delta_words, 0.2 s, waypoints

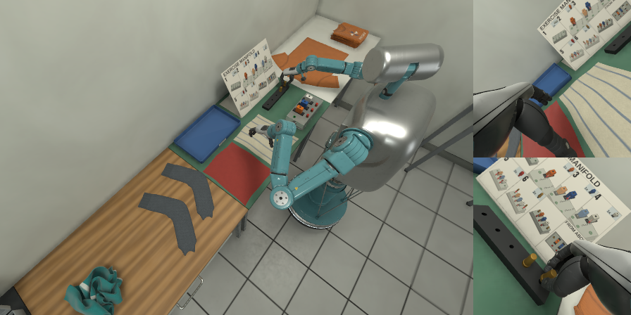R 311 1011 1129, -7 100 4, -88 -8 47, 8, tips 15 35 123, 23 58 125, 6 58 125. L 117 906 606, 0 100 0, 78 0 -62, 96, tips 15 12 123, 21 -106 124, 4 -106 125. Base. Camera 1064, -1 87 49, 100 1 0

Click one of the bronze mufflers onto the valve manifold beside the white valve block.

R right 2 up 45 near 1 tipnear 1 ccw 2 close 8t501514495i499493497m500492497 L right 0 B500500500
